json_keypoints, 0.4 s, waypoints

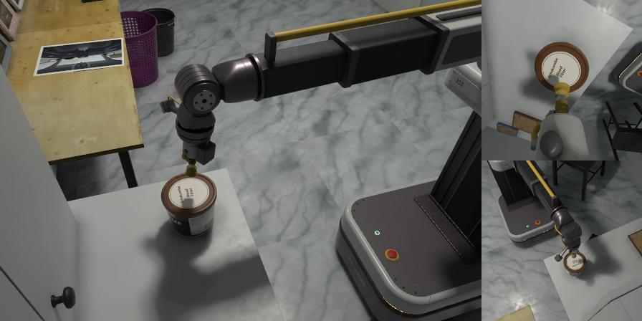R 875 74 146, 15 1 -99, -79 -60 -13, 40. Camera 935 620 709, -20 -69 -70, -96 29 0
{"arm": {"points": [857.1, 72.5, 264.9, 898.8, 91.6, 150.0, 851.2, 55.8, 142.5]}}

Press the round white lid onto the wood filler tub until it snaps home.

{"arm": {"points": [771.3, 64.4, 311.0, 843.3, 86.9, 213.0, 799.9, 51.5, 191.4]}}
